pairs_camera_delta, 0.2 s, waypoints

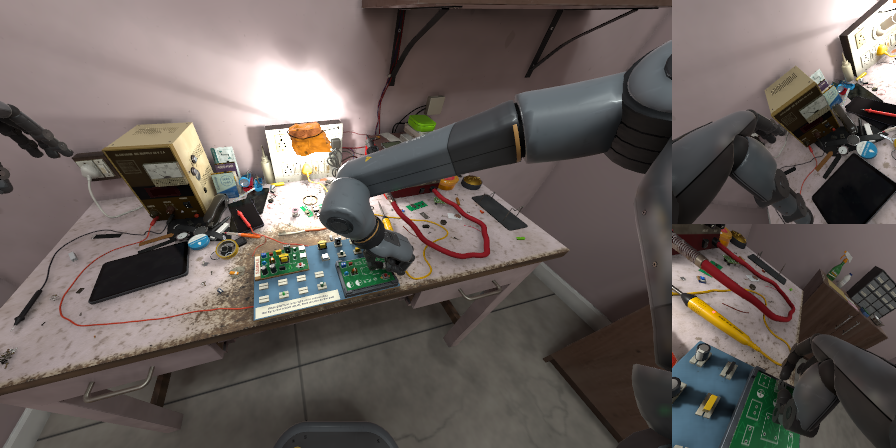R 115 100 516, -1 73 68, 100 -4 6, 5, tips 17 31 107, 25 60 109, 6 45 64, -13 42 57. L -500 -96 368, 0 73 68, 21 66 -72, 96, tips 17 13 122, 29 -106 123, 6 -107 125, -18 -107 121. Base. Head 0 43. Camera 464, 0 -73 -68

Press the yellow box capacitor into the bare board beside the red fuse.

R: position x=-1 y=-1 z=-1 rotation rx=-0.3 ry=+0.6 rz=-0.3 grip=+1 thumb thumb_x=+0 thumb_y=-1 thumb_z=+0 index index_x=+0 index_y=+2 index_z=+0 middle middle_x=+0 middle_y=+0 middle_z=+6 ring ring_x=+0 ring_y=-1 ring_z=+5 | L: position x=+0 y=+0 z=+0 rotation rx=-0.2 ry=+0.0 rz=+0.4 | base forward=+0 left=+0 turn_left=+0.0
